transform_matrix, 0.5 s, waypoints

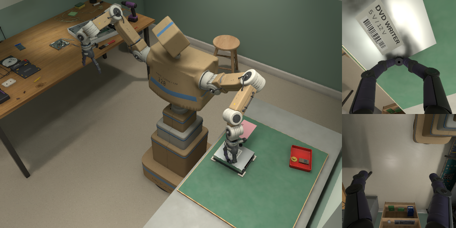R 309 -468 268, 0 0 -100, 0 100 0, 126, tips 0 -74 146, 0 74 147. L 292 533 79, -1 0 -100, 46 89 0, 13, tips 0 15 146, 0 -15 146. Base. Camera 1236 888 1386, -56 -44 -70, -60 80 -2
right matrix: -1.000 0.000 -0.002 0.309 0.000 1.000 0.000 -0.468 0.002 0.000 -1.000 0.268; gripper: 0.126; thumb: 0.000 -0.074 0.146; index: 0.000 0.074 0.147
left matrix: -0.887 0.461 -0.006 0.292 0.461 0.887 0.001 0.533 0.006 -0.002 -1.000 0.079; gripper: 0.013; thumb: 0.000 0.015 0.146; index: 0.000 -0.015 0.146
base: 0.000 0.000 0.000

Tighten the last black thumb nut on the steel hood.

right matrix: -1.000 0.000 -0.002 0.309 0.000 1.000 0.000 -0.469 0.002 0.000 -1.000 0.268
left matrix: 0.087 0.996 -0.003 0.292 0.996 -0.087 -0.004 0.533 -0.004 -0.002 -1.000 0.079; gripper: 0.000; thumb: 0.000 0.006 0.142; index: 0.000 0.000 0.140
